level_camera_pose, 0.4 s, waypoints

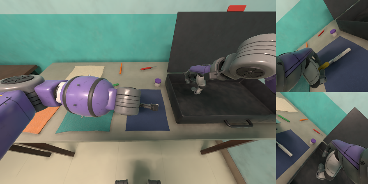R 234 296 288, 6 100 1, -14 0 99, 15, tips 17 26 106, 17 68 108, 6 44 74, -10 40 66. L -21 405 255, -4 100 0, 1 0 -100, 4, tips 18 -33 106, 19 -59 108, 6 -45 64, -10 -43 57. Base. Head 0 49. Camera 471, 0 75 66, 100 0 0
R558574322506600501486500599015t500500500i500500500m500500500r500500500 L495601314496600500501500400004t500500500i500500500m500500500r500500500 B500500500 E500500

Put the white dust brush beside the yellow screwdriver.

R569572322505600500483500599016t500499501m500500499 L510606315497600500500500400000t500498498i501504498 E502499
